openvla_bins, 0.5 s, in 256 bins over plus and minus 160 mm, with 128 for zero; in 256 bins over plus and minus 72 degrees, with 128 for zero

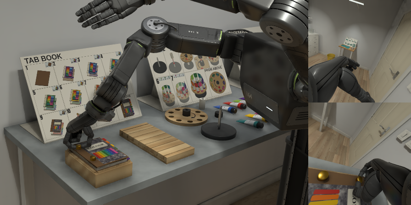R -224 138 1270, -3 94 34, -99 2 -15, 4, tips 14 27 90, 16 51 91, 5 37 58, -8 34 53, -17 33 47. L -141 -206 977, -81 35 47, 38 -31 87, 81, tips 13 10 103, 18 -89 104, 3 -90 105, -11 -90 102, -24 -88 86. Base. Camera 643, 4 -94 -35

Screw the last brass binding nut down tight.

129 129 128 127 135 130 20 126 111 137 125 144 138 128 128 128 128 128 128 128 128 128 128 128 128 128 128 128 255 128 128 128 128 128 128 128 128 128 128 128 128 128 128 128 128 128 128
